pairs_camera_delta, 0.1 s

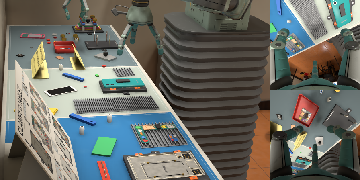R -270 -347 2131, -6 92 39, 97 -4 24, 74, tips 0 -45 147, 39 23 146, -39 23 146. L 10 -147 1563, -6 92 39, -23 -39 89, 142, tips 0 82 147, 71 -41 147, -71 -41 147. Base. Camera 696, 6 -92 -39

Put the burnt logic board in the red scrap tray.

done
